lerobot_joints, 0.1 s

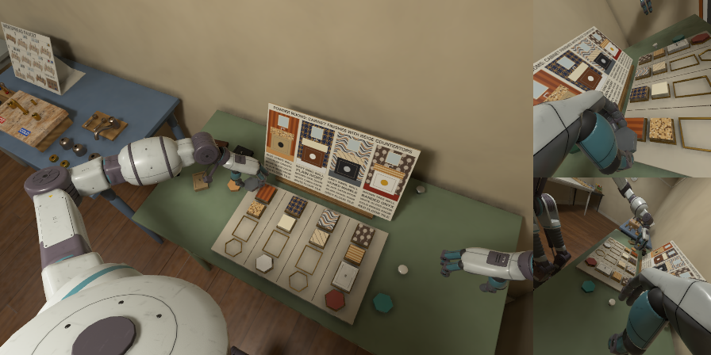R joints 94 80 -86 100 122 -70 -74, 567 -441 202, -1 -1 -100, 7 100 -1, 70, tips 22 12 153, 34 103 155, 9 103 154. L joints 73 68 -72 109 85 -44 -21, 622 283 95, 2 1 -100, -57 82 0, 48, tips 21 -23 153, 33 -91 155, 9 -91 155. Torso joints 520. Base. Camera 160 -197 1143, 41 35 -84, 49 -86 -13
{"right_j1.pos": 94.1, "right_j2.pos": 79.7, "right_j3.pos": -85.6, "right_j4.pos": 100.1, "right_j5.pos": 121.6, "right_j6.pos": -69.5, "right_j7.pos": -74.2, "right_grip.pos": 59, "right_thumb_x.pos": 21.6, "right_thumb_y.pos": 12.4, "right_thumb_z.pos": 152.9, "right_index_x.pos": 33.8, "right_index_y.pos": 103.3, "right_index_z.pos": 154.8, "right_middle_x.pos": 9.3, "right_middle_y.pos": 103.2, "right_middle_z.pos": 154.2, "left_j1.pos": 72.5, "left_j2.pos": 68.4, "left_j3.pos": -72.5, "left_j4.pos": 109.4, "left_j5.pos": 85.0, "left_j6.pos": -44.4, "left_j7.pos": -21.0, "left_grip.pos": 40, "left_thumb_x.pos": 21.4, "left_thumb_y.pos": -22.8, "left_thumb_z.pos": 153.2, "left_index_x.pos": 33.3, "left_index_y.pos": -90.9, "left_index_z.pos": 154.7, "left_middle_x.pos": 9.1, "left_middle_y.pos": -90.8, "left_middle_z.pos": 154.7, "t1.pos": 520.4, "forward.pos": 0.0, "left.pos": 0.0, "turn_left.pos": 0.0}

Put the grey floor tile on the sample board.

{"right_j1.pos": 94.1, "right_j2.pos": 79.7, "right_j3.pos": -85.6, "right_j4.pos": 100.1, "right_j5.pos": 121.6, "right_j6.pos": -69.5, "right_j7.pos": -74.2, "right_grip.pos": 60, "right_thumb_x.pos": 21.7, "right_thumb_y.pos": 12.4, "right_thumb_z.pos": 152.9, "right_index_x.pos": 33.7, "right_index_y.pos": 104.0, "right_index_z.pos": 154.7, "right_middle_x.pos": 9.3, "right_middle_y.pos": 103.0, "right_middle_z.pos": 154.1, "left_j1.pos": 73.2, "left_j2.pos": 67.0, "left_j3.pos": -74.1, "left_j4.pos": 113.1, "left_j5.pos": 87.5, "left_j6.pos": -46.2, "left_j7.pos": -26.6, "left_grip.pos": 28, "left_thumb_x.pos": 23.4, "left_thumb_y.pos": -50.4, "left_thumb_z.pos": 147.2, "left_index_x.pos": 31.9, "left_index_y.pos": -76.7, "left_index_z.pos": 151.6, "left_middle_x.pos": 8.3, "left_middle_y.pos": -76.2, "left_middle_z.pos": 150.6, "t1.pos": 520.5, "forward.pos": -0.2, "left.pos": 0.0, "turn_left.pos": 0.0}
